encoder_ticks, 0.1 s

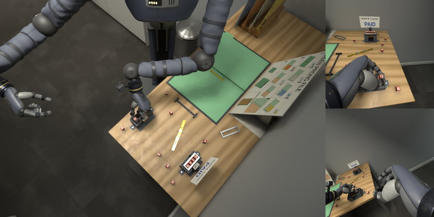R joints 7 53 20 77 107 -87 -5, 468 -443 288, -12 81 -57, 99 14 0, 22, tips 15 21 124, 15 73 125, 6 44 74, -10 41 66, -21 39 60. L joints 36 -6 -83 83 -10 -96 150, 461 -140 91, 43 -42 -80, -56 -82 13, 3, tips 16 -34 124, 16 -59 125, 7 -45 63, -10 -43 56, -22 -42 51. Torso joints 836. Base. Camera 755 -15 981, -36 1 -93, 3 100 -1
2133,2647,2274,2925,3261,1063,1994,22,15,21,124,15,73,125,6,44,74,-10,41,66,-21,39,60,2453,1981,1100,2988,1935,953,3757,3,16,-34,124,16,-59,125,7,-45,63,-10,-43,56,-22,-42,51,836,0,0,2048

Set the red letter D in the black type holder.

2133,2647,2274,2925,3261,1063,1994,21,15,21,124,15,73,125,6,44,74,-10,41,66,-21,39,60,2454,1979,1101,2980,1935,960,3757,0,17,-47,120,18,-47,121,7,-45,63,-10,-43,56,-21,-41,52,836,0,0,2048
